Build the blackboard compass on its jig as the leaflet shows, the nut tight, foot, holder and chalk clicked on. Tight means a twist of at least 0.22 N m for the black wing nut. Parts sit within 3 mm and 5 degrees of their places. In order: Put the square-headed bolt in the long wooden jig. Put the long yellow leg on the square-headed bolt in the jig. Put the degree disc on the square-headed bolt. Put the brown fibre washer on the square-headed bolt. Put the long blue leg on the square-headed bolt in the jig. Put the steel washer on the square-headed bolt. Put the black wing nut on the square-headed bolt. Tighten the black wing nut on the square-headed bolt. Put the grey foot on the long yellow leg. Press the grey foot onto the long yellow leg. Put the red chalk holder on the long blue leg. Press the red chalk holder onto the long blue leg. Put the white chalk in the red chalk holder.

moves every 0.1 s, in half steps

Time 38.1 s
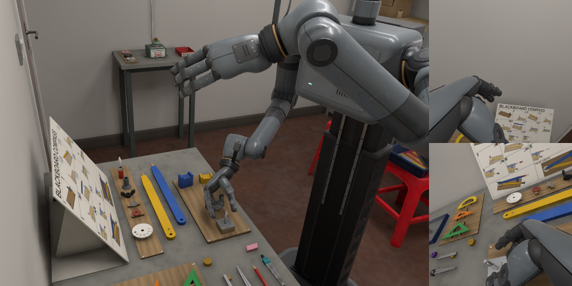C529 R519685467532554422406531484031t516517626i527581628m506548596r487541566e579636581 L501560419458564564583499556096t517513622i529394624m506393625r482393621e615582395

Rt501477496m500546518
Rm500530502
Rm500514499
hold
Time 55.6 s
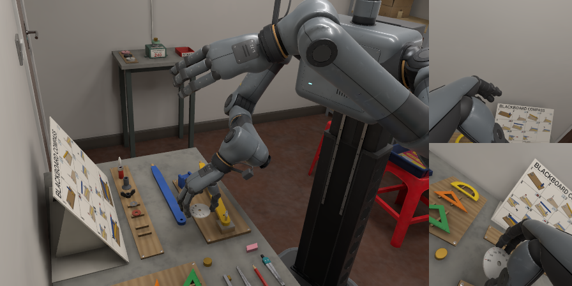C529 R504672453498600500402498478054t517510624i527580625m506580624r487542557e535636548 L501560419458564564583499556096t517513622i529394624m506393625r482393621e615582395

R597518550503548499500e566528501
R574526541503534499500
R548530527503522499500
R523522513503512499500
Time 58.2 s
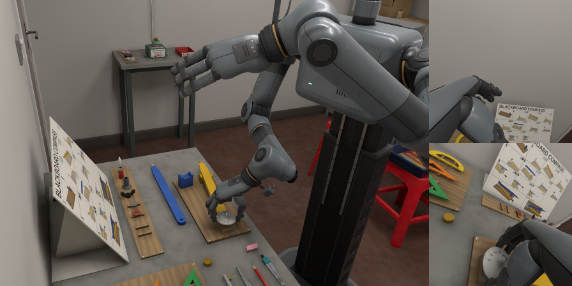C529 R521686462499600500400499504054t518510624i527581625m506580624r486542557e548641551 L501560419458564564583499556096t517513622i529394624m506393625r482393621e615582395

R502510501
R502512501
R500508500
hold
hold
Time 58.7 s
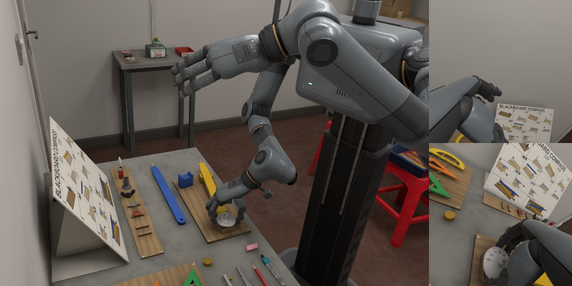C529 R521688462499600500400499504054t518510624i527581625m506580624r486542557e548641551 L501560419458564564583499556096t517513622i529394624m506393625r482393621e615582395

Rt500507500i500497500m500497500
R500500500t500502500i500499500m500499500
R500498500t500499500i500501500m500501500
R500496500t500499500i500501500m500501500
R500488500t500498500i500502500m500502500
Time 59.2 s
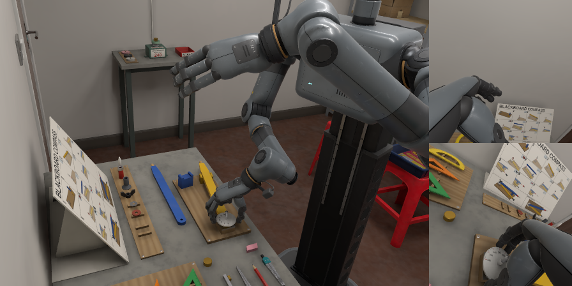C529 R521687462499600500400499504057t517509624i527582625m506582625r486542557e548641551 L501560419458564564583499556096t517513622i529394624m506393625r482393621e615582395

R500478500t500498500i500503500m500503500e491498501
R500474500t500495500i501506500m500506500r500499502
R500476500t500497500r500499505
R500484500t500499500r500499505
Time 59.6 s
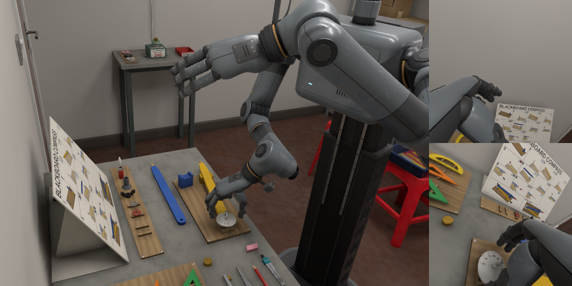C529 R521682462499600500400499504066t517505624i527588625m506587625r487541560e547641551 L501560419458564564583499556096t517513622i529394624m506393625r482393621e615582395

Rr500499506
Rr500499505
Rr500499504
hold
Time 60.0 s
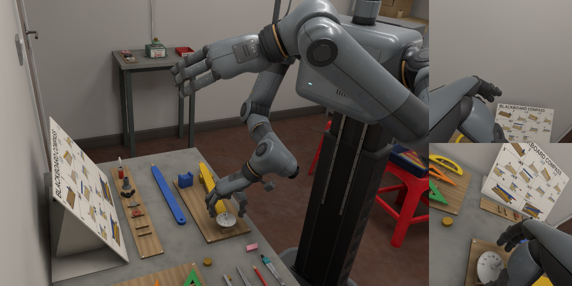C529 R521681462499600500400499504066t517505624i527588625m506588625r487540566e547641551 L501560419458564564583499556096t517513622i529394624m506393625r482393621e615582395

Rt499498500i500503500m500495499r500500501
Rt500492500i501508500m500479491
Rt499486500i501514500m500464473
Rt500485499i501514499m500464461
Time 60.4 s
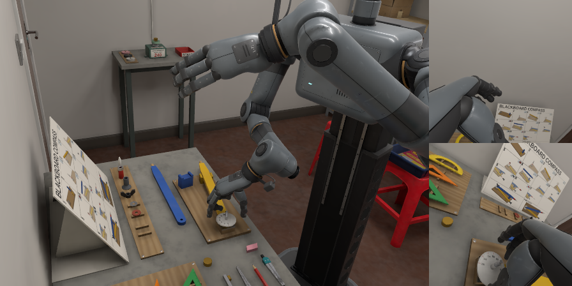C529 R521681462499600500400499504068t517495624i528600625m506558607r487540566e547641551 L501560419458564564583499556096t517513622i529394624m506393625r482393621e615582395

Rt500489498m500478462
hold
Rm500499491
Rm500500497
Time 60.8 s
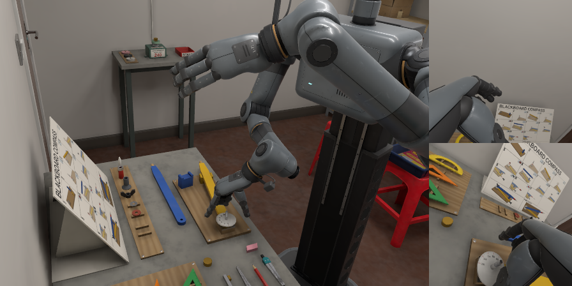C529 R521681462499600500400499504071t517487622i529603624m506544576r487540566e547641551 L501560419458564564583499556096t517513622i529394624m506393625r482393621e615582395

R497496501500498500500t500503501i500498501
R481480504500488500500t500508502i499492501
R460462508500476500500t500511502i499489501
R436444512500464500500t500511501i499489499
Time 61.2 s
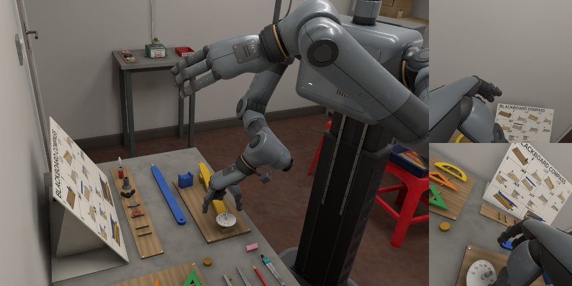C529 R517677462499600500400499495059t517494624i528595626m506544575r487540566e544639554 L502560419458564564583499556096t517513622i529394624m506393625r482393621e615582395

R417436516501452498500t500510498i499491494
R403444519501444498500t500510493i499490489e425452563
R394456520500438500500t500511487i499489485e423440567
R390474520500436500500t500512486i499490489e431434564
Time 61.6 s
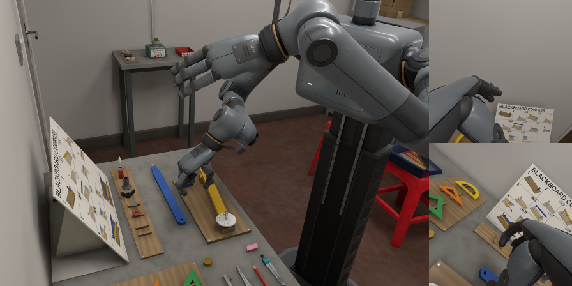C529 R493664466499600501413500450034t517510615i527578612m506544575r487540566e528629566 L501560419458564564583499556096t517513622i529394624m506393625r482393621e615582395

R390492520499434497500t500511490i499492494e438430556
R388510519499434497500t500505496i500497499e444428541
R388526519498436499500t500502499i500497500e445430520
R392546519498438499500t500501499i500499500e449440498
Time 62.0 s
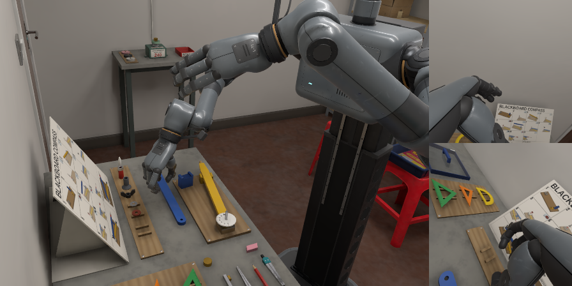C529 R469668471500600502448501415024t517518608i526573609m506544575r487540566e515614575 L501560419458564564583499556096t517513622i529394624m506393625r482393621e615582395

R399564519498444499500t501504499i500497499m500500498r500500499
R412578518498452499500t500500499i500499500m500500499r500500501
R430584514498462499500t500502500i500497500r500500499
R461576507500478500500i500501500m500500501r500500501
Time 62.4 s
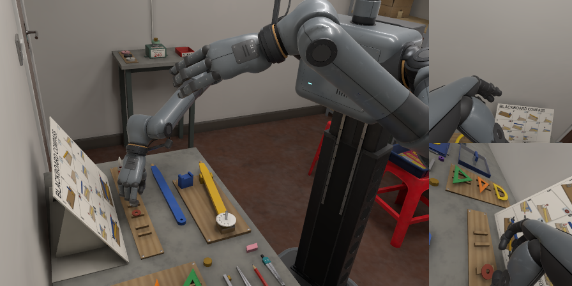C529 R451684474500600501479501402021t517520607i526570609m506544574r487540566e507608566 L501560419458564564583499556096t517513622i529394624m506393625r482393621e615582395

R484560503499490502500i500501500
R499534504
hold
hold
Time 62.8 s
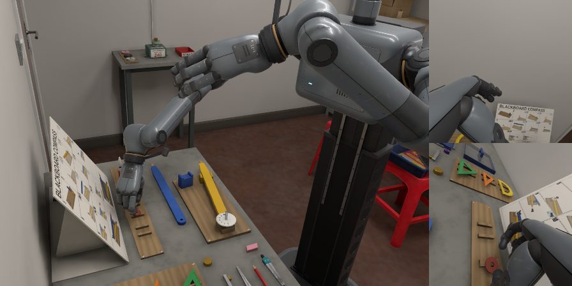C529 R451690474500600501481500402020t517521607i526572609m506544575r487540567e507610561 L501560419458564564583499556096t517513622i529394624m506393625r482393621e615582395

R500500500
hold
hold
hold
hold
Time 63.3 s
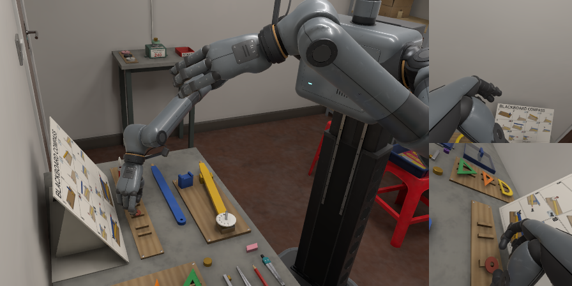C529 R450690474500600501481501402020t517521607i526572609m506544575r487540567e507611561 L501560419458564564583499556096t517513622i529394624m506393625r482393621e615582395

R500512500
R498526499501500503500
R499532497
R500526500
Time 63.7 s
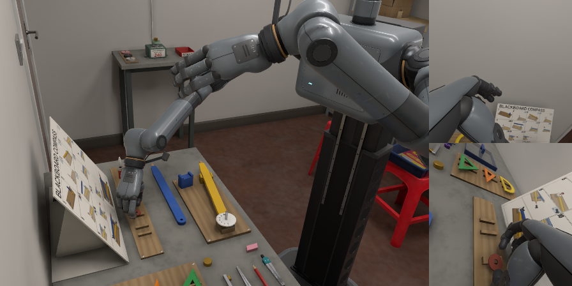C529 R450694474499600501481501402020t517521607i526572609m506544575r487540567e508612558 L501560419458564564583499556096t517513622i529394624m506393625r482393621e615582395

R500514500
hold
hold
hold
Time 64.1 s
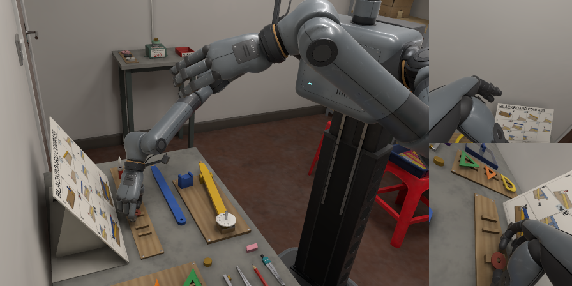C529 R450697474499600501481501402020t517521607i526572609m506544575r487540567e508613557 L501560419458564564583499556096t517513622i529394624m506393625r482393621e615582395

R501502503t500502500i500497500
Rt500505500i500495500
hold
R500500500i500495500
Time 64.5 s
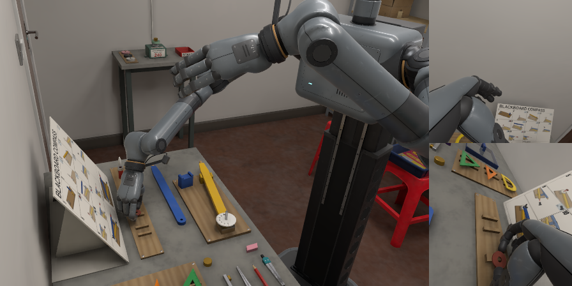C529 R450697474499600501481501402014t517525608i526567609m506544575r487540567e509613558 L501560419458564564583499556096t517513622i529394624m506393625r482393621e615582395

Ri500495500
Rt500501500i500495500
Rt500499499i500499499m500500499r500500499
Rt500502499i500498498m500500497r500500497
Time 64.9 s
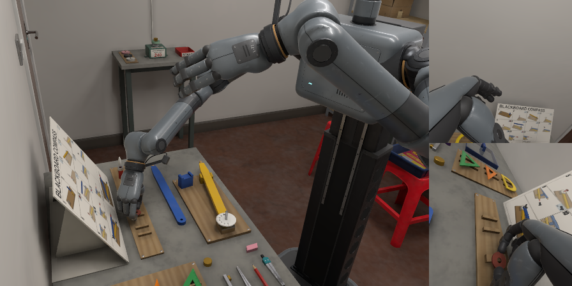C529 R450697474499600501481501402013t517525607i526564609m506544575r487540566e509613557 L501560419458564564583499556096t517513622i529394624m506393625r482393621e615582395

R499498502
R504478501500502500500t500503500i500496499m500500497r500500497
R513458499m500500497r500500497
R548454491m500500497r500500497
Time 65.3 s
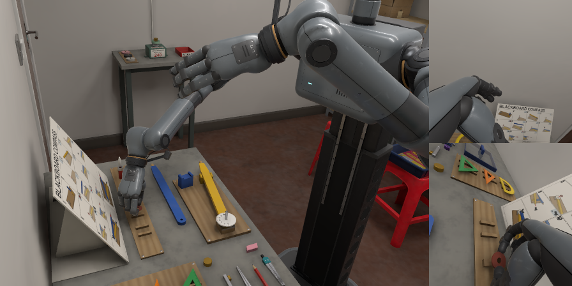C529 R452691474498600501480501402011t517526608i525563608m506544570r487540562e508612561 L501560419458564564583499556096t517513622i529394624m506393625r482393621e615582395

R585460485500502500500t501503499m500500497r500500497
R610468482500504500500m500500497r500501498
R619472479500504500500t501504498i500496499m500500497r500501498
R623476476499504497500
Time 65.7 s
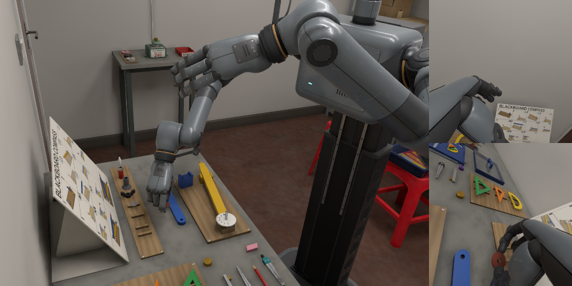C529 R477684469498600501478501403011t518527608i525563608m506544567r487541560e513613572 L501560419458564565583499556096t517513622i529394624m506393625r482393621e615582395

R623476476499504497500t500504498m500500498r500501498
R622476478500504500500
R621476480500504500500
R617478478500504500500
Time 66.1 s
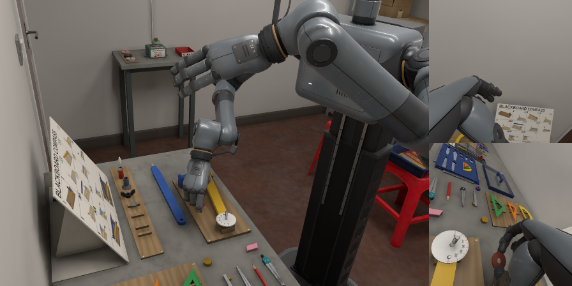C529 R500680465498600501475500403011t517527608i525563608m506544565r487542558e522621576 L501560419458564565583499556096t517513622i529394624m506393625r482393621e615582395

R608482481500504500500
R582496486
R553510490501502498500
R526512495
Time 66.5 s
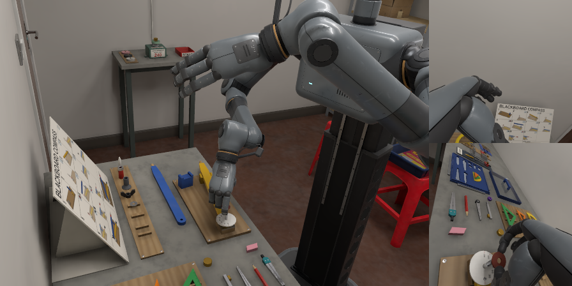C529 R519679462499600501472501404011t517527608i525563608m506544565r487542558e530627575 L502560419458564564583499556096t517513622i529394624m506393625r482393621e615582395

hold
hold
hold
hold
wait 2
